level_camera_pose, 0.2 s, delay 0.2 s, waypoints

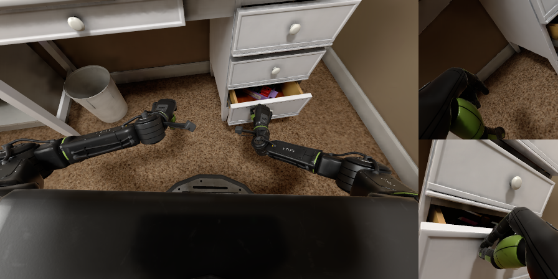R 203 660 465, -11 71 69, 38 -61 69, 0, tips 14 40 125, 18 50 125, 6 44 70, -10 41 63, -21 39 57. L -135 552 354, 0 98 21, -2 21 -98, 40, tips 15 -9 125, 15 -85 125, 6 -43 74, -10 -40 66, -21 -39 60. Base. Head 1 65. Camera 956, 0 90 43, 100 0 0
R551665366489571569538439569000t500500500i500500500m500500500r500500500l500500500 L466638339500598521498521402040t500500500i500500500m500500500r500500500l500500500 B500500500 E500500

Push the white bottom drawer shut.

R547665384489571569537438569000t500506499i500497499m500500498r500501498l500501499 L466638339500598521497521402040m500500499l501500499
